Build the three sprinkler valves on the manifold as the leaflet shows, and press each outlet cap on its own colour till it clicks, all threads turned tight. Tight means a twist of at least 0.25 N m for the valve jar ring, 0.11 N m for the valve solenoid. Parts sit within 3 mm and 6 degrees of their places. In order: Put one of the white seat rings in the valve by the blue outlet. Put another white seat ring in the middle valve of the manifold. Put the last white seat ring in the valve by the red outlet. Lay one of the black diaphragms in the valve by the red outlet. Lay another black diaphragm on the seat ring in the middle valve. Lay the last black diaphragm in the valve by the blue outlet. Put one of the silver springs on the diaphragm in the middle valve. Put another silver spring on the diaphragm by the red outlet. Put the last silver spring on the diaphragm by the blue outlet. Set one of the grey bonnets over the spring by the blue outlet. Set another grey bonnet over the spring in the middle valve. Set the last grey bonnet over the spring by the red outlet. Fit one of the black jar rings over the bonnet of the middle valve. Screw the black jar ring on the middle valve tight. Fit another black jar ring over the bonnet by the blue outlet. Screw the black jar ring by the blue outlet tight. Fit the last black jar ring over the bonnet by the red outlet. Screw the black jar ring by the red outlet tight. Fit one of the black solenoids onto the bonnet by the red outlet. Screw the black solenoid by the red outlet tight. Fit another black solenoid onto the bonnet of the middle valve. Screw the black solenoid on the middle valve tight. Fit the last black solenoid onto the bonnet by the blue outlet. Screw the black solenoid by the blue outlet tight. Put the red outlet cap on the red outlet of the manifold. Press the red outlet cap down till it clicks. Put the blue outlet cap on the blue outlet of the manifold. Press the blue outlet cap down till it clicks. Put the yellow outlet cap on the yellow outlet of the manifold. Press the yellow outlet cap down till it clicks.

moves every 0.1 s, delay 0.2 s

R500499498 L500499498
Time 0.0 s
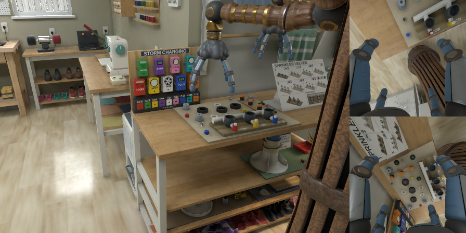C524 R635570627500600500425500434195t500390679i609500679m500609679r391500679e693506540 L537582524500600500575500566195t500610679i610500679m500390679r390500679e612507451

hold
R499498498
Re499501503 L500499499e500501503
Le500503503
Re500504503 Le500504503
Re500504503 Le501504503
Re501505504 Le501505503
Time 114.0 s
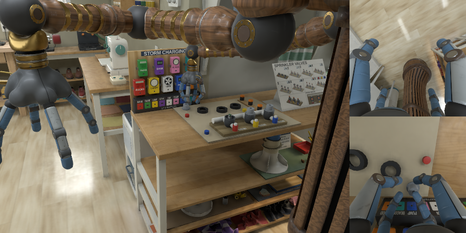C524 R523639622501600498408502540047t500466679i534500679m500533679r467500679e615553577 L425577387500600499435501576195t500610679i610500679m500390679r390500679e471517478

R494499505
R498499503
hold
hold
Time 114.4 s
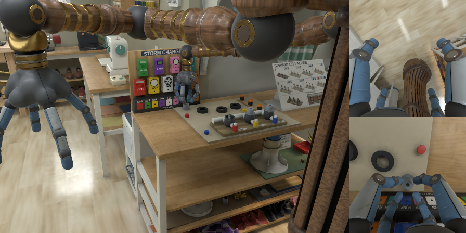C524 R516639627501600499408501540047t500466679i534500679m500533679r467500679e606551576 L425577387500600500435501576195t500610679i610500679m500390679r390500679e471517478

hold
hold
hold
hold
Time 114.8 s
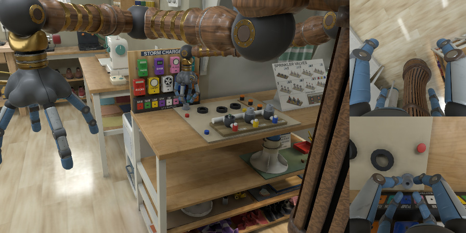C524 R516640627500600500408500540047t500466679i534500679m500533679r467500679e606551576 L425577387500600500435501576195t500610679i610500679m500390679r390500679e471517478

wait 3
R502505500
R502511500
R501516499
R501517499t500503500i497500500m500497500r502500500
R501512499t500505500i494500500m500495500r505500500
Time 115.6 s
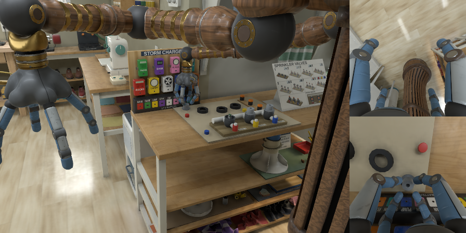C524 R516643628501600500408500540047t500466679i534500679m500533679r467500679e605552575 L425577387500600500435501576195t500610679i610500679m500390679r390500679e471517478

R501505499t500505500m500495500
R501502498t500505500i494500500m500495500r505500500
Rt500505500i494500500m500495500r505500500
Rt500505500i494500500m500494500r505500500
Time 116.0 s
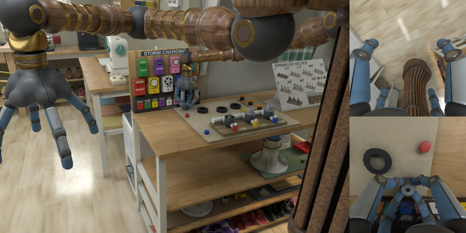C524 R517648628501600500408500540038t500471679i529500679m500529679r471500679e604555574 L425577387500600500435501576195t500610679i610500679m500390679r390500679e471517478

Rt500501500i497500500m500499500r505500500
Rt500504498i494500497m500494497r505500498
Rt500508495i488500493m500488493r510500494
R501499499t500511494i484500491m500484491r515500491
R501495499
R502491499m500485493r514500493
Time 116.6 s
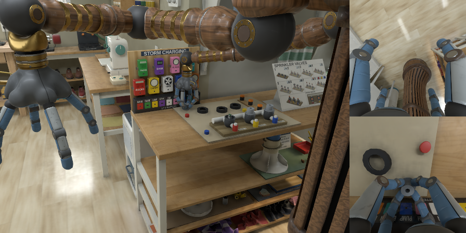C524 R517648627501600500408500540031t500475679i524500679m500525679r474500679e604555573 L425577387500600500435501576195t500610679i610500679m500390679r390500679e471517478

R505488495
R508485490
R514484483e522497507
R520483476e531498508
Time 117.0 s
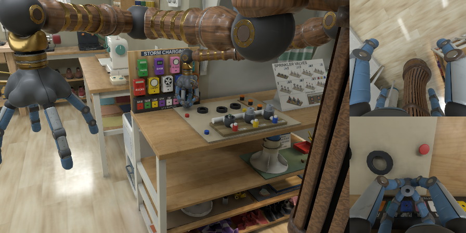C524 R518645626500600500408500540030t500475678i524500679m500525679r475500678e606554574 L425577387501600500435501576195t500610679i610500679m500390679r390500679e471517478

R526482469e537502506
R528482464e539503504
R530483462e538503502
R530483461e536505499
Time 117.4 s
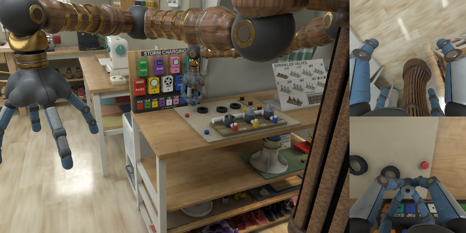C524 R527637615500600501408500540030t500475678i524500679m500525679r475500678e622554578 L425577387501600500435501576195t500610679i610500679m500390679r390500679e471517478

R530484461e533504498
R531486461e531503497
R531487461e530503496
R530488461e529504495
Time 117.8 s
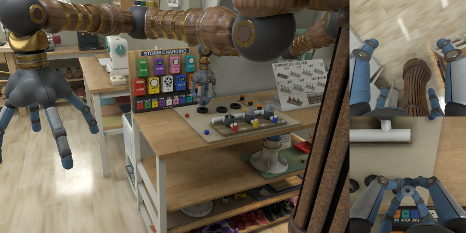C524 R540630598500600501408499540030t500475678i524500679m500525679r475500678e641556578 L425577387501600500435501576195t500610679i610500679m500390679r390500679e471517478

R531489460e528506493
R531490460e527505492
R531492460e526504492
R530494460e524505491
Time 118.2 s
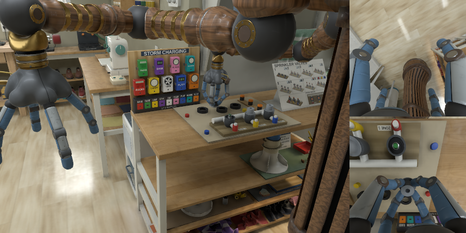C524 R554625581500600501408499540030t500475678i524500679m500525679r475500678e657558576 L425577387500600500435501576195t500610679i610500679m500390679r390500679e471517478

R526496466e520505492
R521499473
R515501481
R510502487
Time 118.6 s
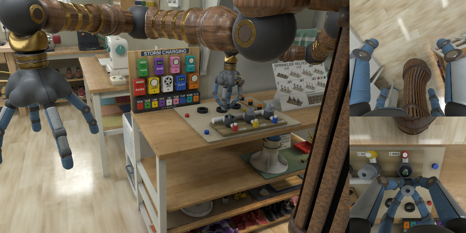C524 R566623565500600501408499540030t500475678i524500679m500525679r475500678e669560571 L425577387500600500435501576195t500610679i610500679m500390679r390500679e471517478

R505501492
R503500496
hold
hold
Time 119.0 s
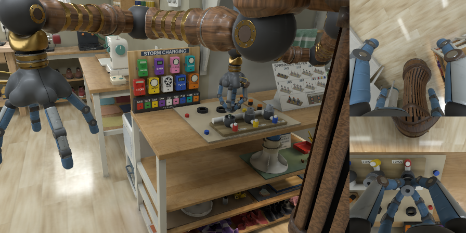C524 R569623560500600500408500540030t500475678i524500679m500525679r475500678e673561569 L425577387500600500435501576195t500610679i610500679m500390679r390500679e471517478

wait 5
R500500498
hold
R500499499
hold
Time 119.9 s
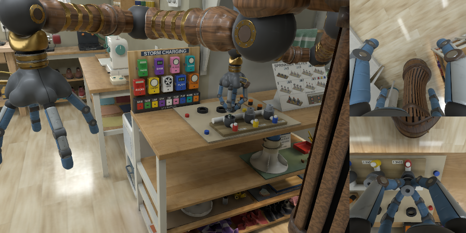C524 R570623560500600500408500540030t500475678i524500679m500525679r475500678e673561569 L425577387500600500435501576195t500610679i610500679m500390679r390500679e471517478

hold
R500505499
R500511500
R500513500
R500513499
